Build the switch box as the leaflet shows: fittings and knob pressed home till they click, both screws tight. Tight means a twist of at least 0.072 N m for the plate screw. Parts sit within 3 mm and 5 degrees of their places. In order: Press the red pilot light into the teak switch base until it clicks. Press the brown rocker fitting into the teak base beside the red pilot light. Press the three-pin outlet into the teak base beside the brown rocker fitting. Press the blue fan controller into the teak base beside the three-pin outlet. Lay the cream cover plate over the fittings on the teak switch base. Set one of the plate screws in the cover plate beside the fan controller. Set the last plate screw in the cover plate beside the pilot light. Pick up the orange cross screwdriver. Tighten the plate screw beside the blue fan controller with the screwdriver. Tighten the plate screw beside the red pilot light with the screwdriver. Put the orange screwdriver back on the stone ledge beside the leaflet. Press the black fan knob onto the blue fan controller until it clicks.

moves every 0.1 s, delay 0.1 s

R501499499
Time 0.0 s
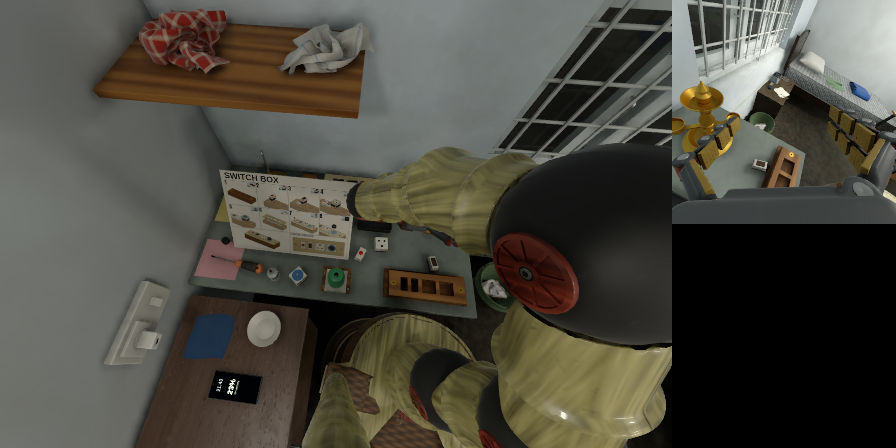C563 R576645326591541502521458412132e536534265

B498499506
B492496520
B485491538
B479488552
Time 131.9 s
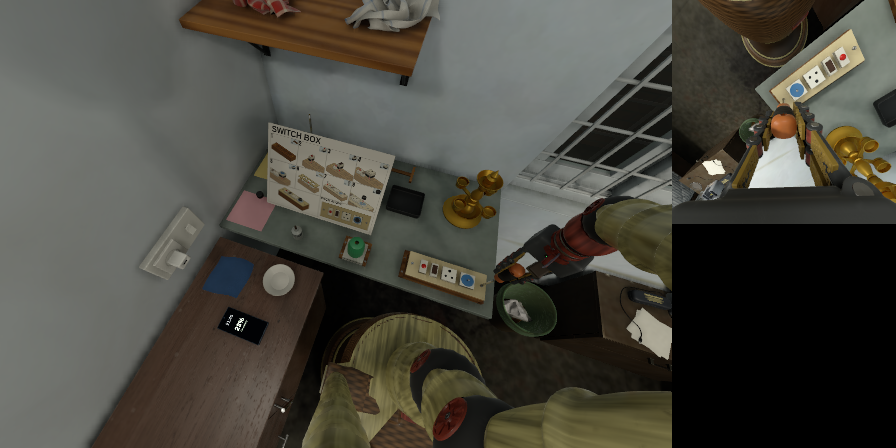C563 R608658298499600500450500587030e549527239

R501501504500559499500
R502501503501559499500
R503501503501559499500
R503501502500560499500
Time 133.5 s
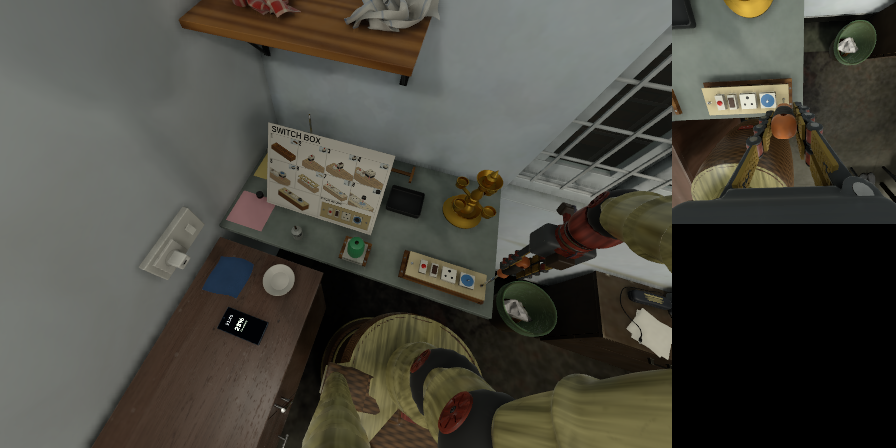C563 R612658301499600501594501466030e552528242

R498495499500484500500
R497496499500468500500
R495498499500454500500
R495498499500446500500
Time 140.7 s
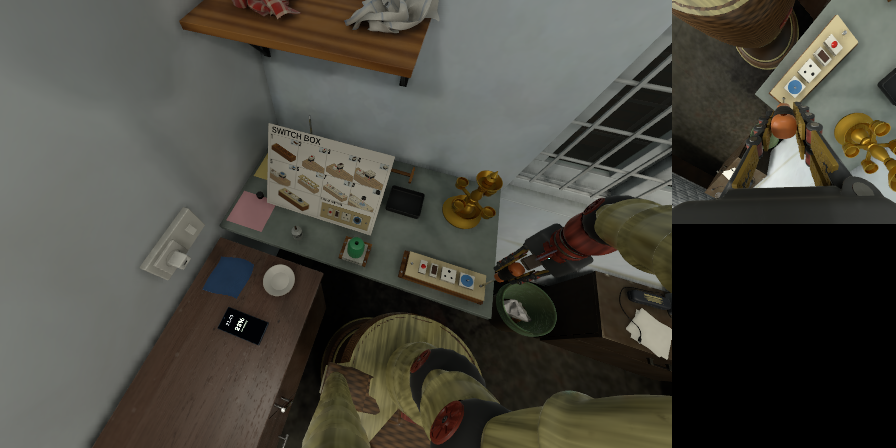C563 R609658298499600500449499586030e548528239

R503499495500442500500
R504498496500441500500
R505498497500441500500
R505499498500442500500
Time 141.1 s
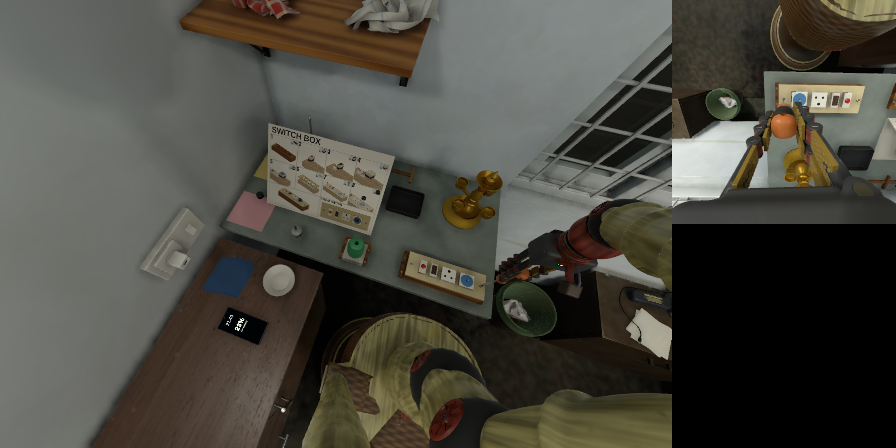C563 R610658296499600500401499517030e549528239

R505499500500442500500
R505498501500442500500
R504498502501442500500
R503498502501443500500
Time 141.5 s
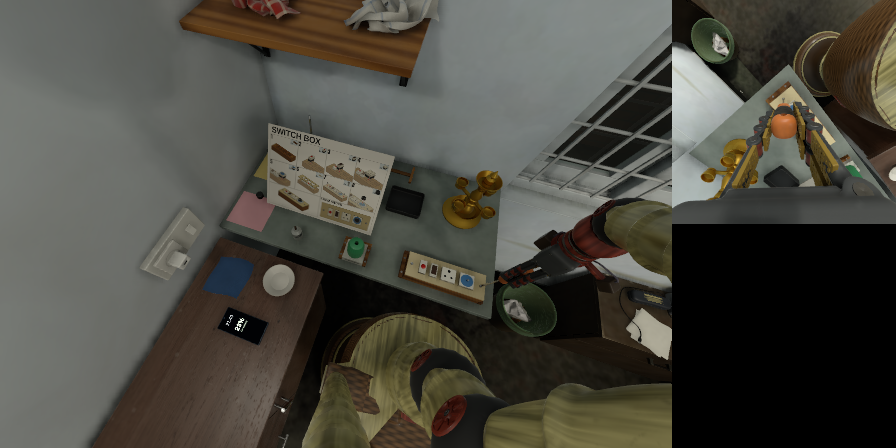C563 R612658296499600500423499437030e550528240

R503498502501449500500
R502499502500458500500
R500501501500476500500
R499502500500491500500
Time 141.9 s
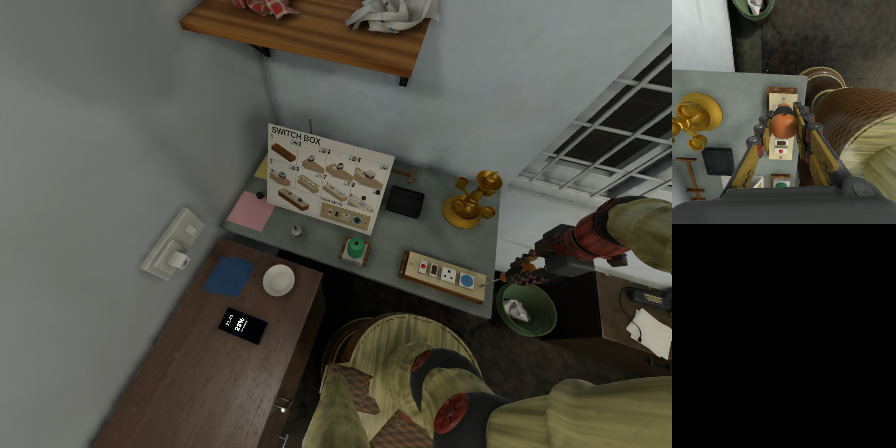C563 R613658298499600500480500402030e551528241

R499502499
R500502499500503500500
R499501497500517500500
R498501496500532500500
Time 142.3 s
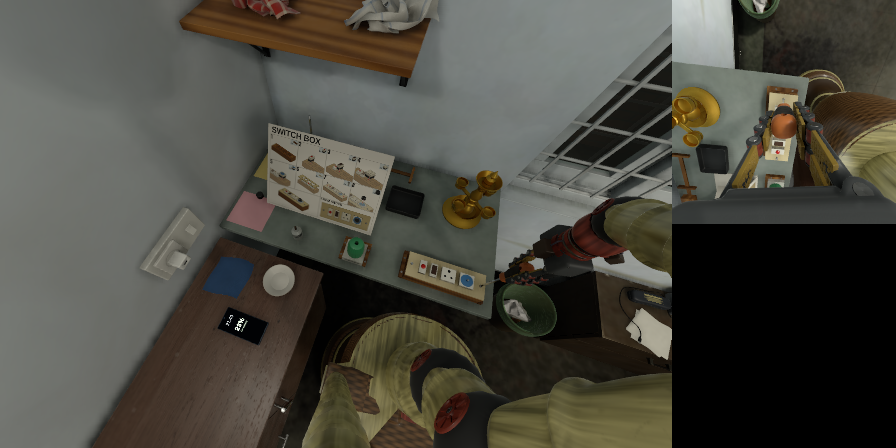C563 R614659298499600500479500402030e552528242

R497501495500546500500
R496501495500555500500
R495501496500559500500
R495501497500559500500
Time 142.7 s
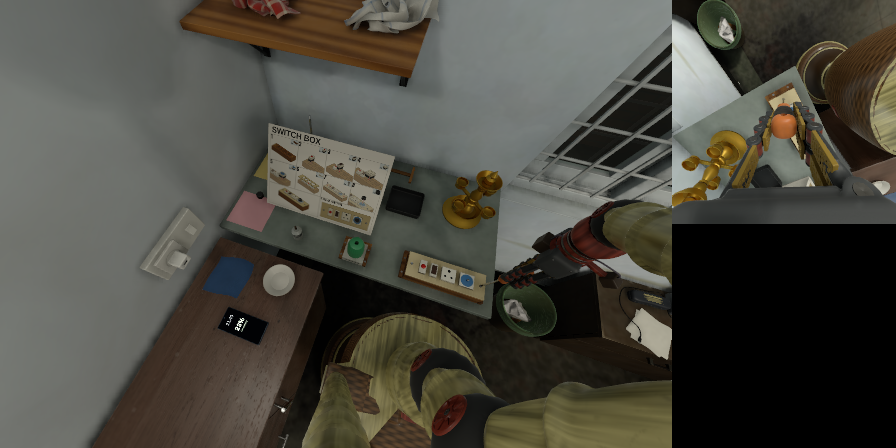C563 R612659296500600500421500438030e551528241

R495501498500559500500
R495501499501559500500
R495501500501559500500
R495501502501559500500
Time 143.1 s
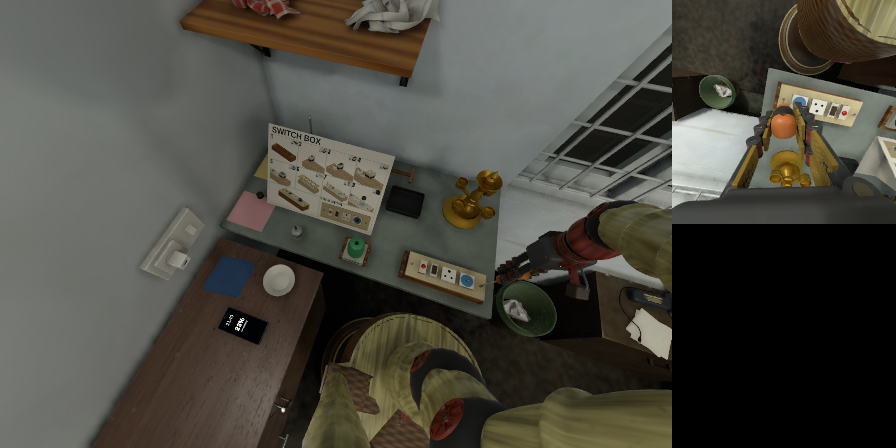C563 R610659296499600500402499519030e549528239

R496501503500559500500
R497501503501560500500
R498501503501560499500
R499501503501559499500
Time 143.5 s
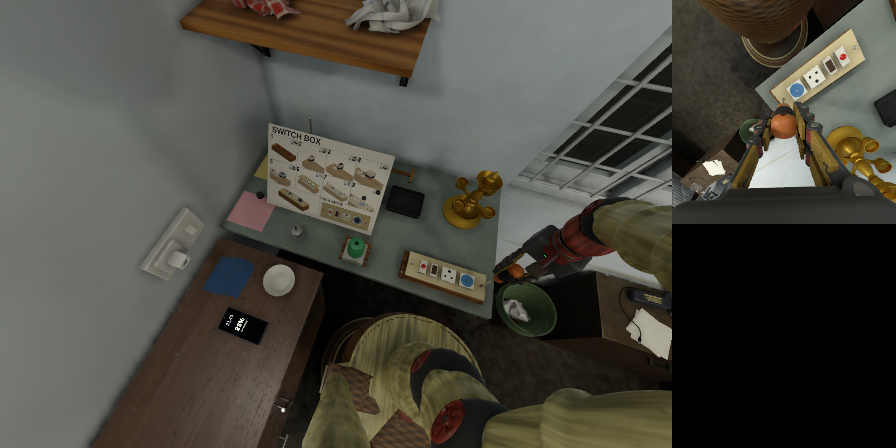C563 R608659298499600500451500587030e549528239

R500501504501559499500
R502501504500559499500
R503501504500559500500
R504501503500559499500
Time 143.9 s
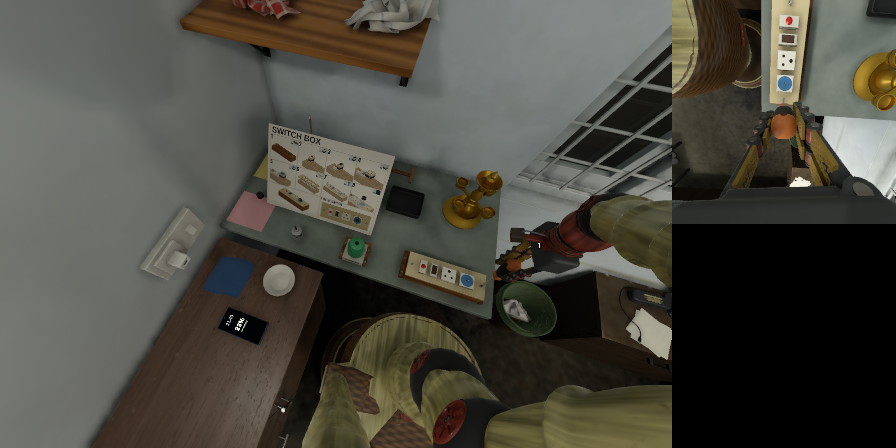C563 R609659300499600500533500594030e550528240

R504501501500560499500
R504501500500560499500
R505501499500559499500
R505501499500558499500
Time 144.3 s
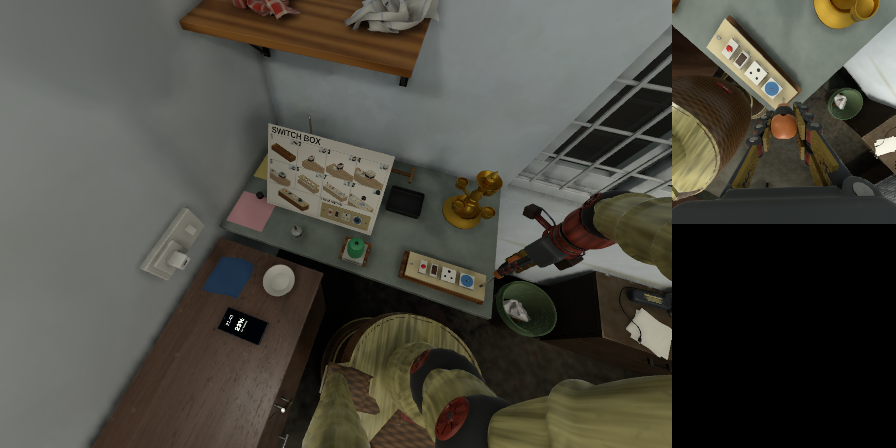C563 R610659301499600501593501536030e551528242

R504501498500552499500
R503501498499542499500
R502501498499525500500
hold
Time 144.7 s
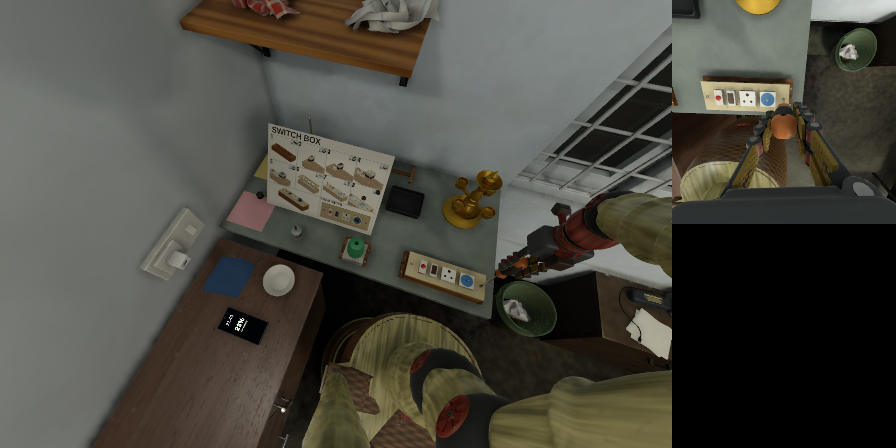C563 R612659301499600501595501470030e552528242

R500501498500502500500
hold
hold
R499498499
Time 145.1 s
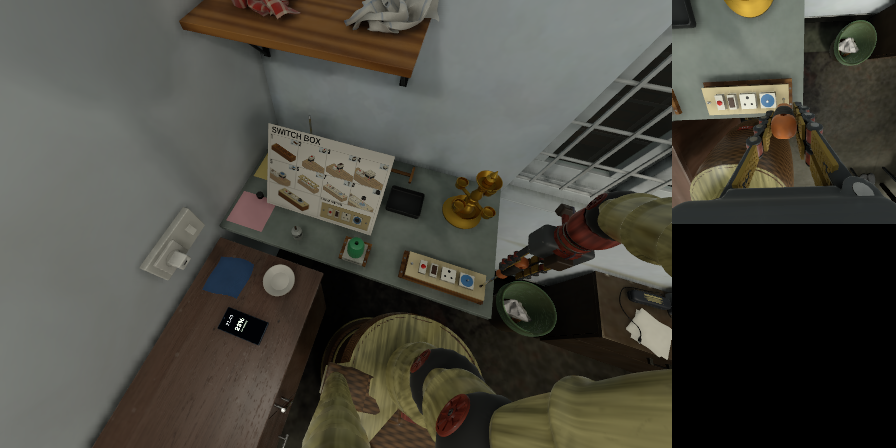C563 R612659301499600501594501466030e552528242

R499495499500498500500
R498495499500484500500
R497497499500468500500
R496498499500454500500
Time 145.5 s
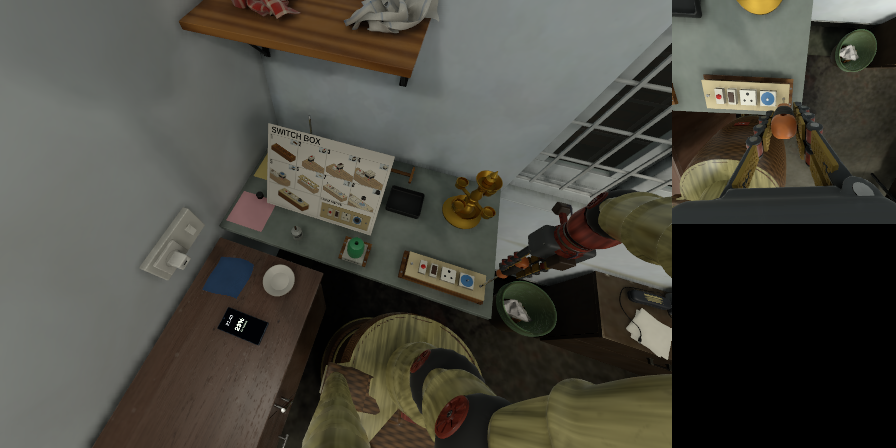C563 R611658301499600501598501482030e551528242

R495498499500446500500
R495498498500443500500
R495499497500442500500
R495499496500442501500
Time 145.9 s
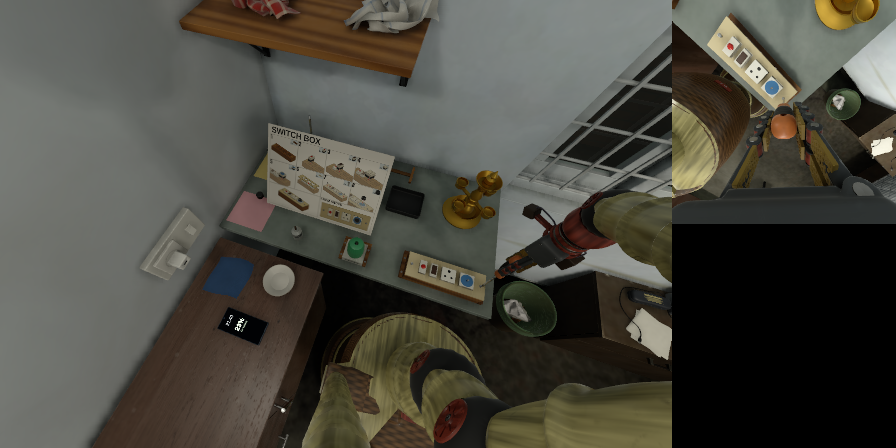C563 R610658301500600500582500557030e550528241

R496498495500442501500
R498498494500442500500
R499498493500442500500
R499499493500442500500
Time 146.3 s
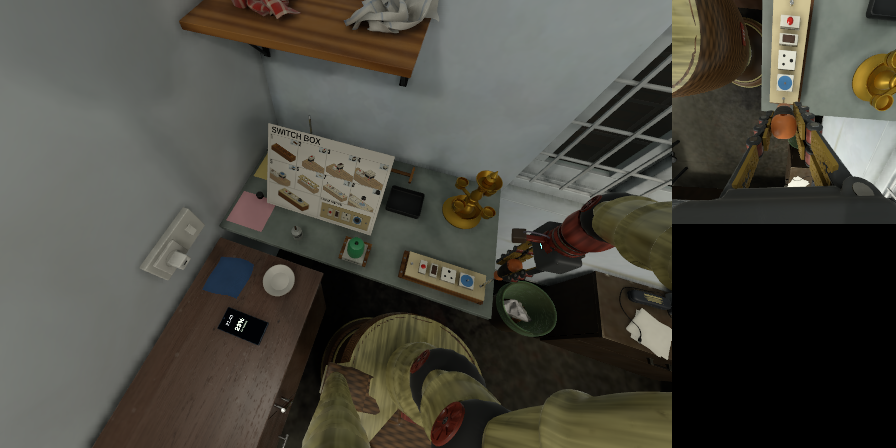C563 R608658299499600500511500599030e549528239

R501499494500441500500
R502499495500441500500
R503498495500442500500
R504498495500442500500
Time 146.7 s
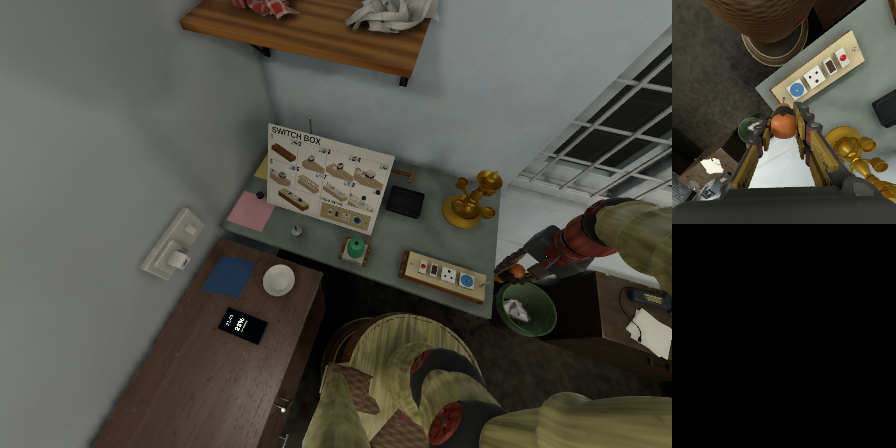C563 R609658297499600501432499573030e548528239

R504498496500442500500
R504499497500441500500
R505499499500441500500
R505499500500442499500
